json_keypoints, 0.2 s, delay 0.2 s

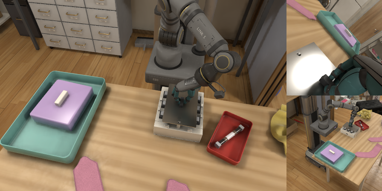R 434 98 99, 0 -1 -100, 6 -100 1, 7, tips 13 29 104, 17 50 105, 3 49 105. Base. Camera 941 77 689, -64 -16 -75, -23 97 -1
{"arm": {"points": [434.6, 99.2, 218.9, 433.5, 111.8, 98.8, 435.2, 84.4, 99.1], "thumb": [12.6, 29.3, 104.2], "index": [17.3, 49.7, 105.4], "middle": [2.9, 48.9, 105.1]}, "base": [0.0, 0.0, 0.000]}

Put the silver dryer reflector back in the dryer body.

{"arm": {"points": [434.9, 98.8, 215.5, 434.1, 107.8, 95.4, 435.3, 87.8, 95.5], "thumb": [12.0, 39.5, 100.7], "index": [17.1, 44.8, 103.8], "middle": [3.4, 43.0, 102.5]}, "base": [0.1, -0.1, 0.000]}
